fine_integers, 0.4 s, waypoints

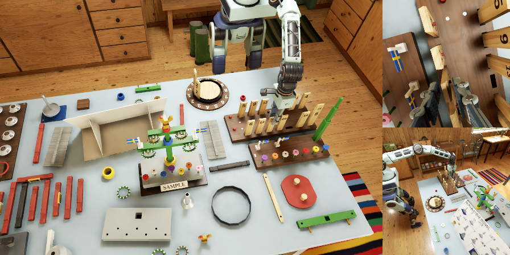R 718 -62 102, 0 0 -100, -100 1 0, 26. Base. Camera 1403 -585 1108, -57 12 -81, 20 98 0
71750,-6168,10195,-22116,22307,-3,2578,0,0,0

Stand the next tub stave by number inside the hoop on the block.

71750,-6168,10195,-22115,22309,-7,0,-10,0,1
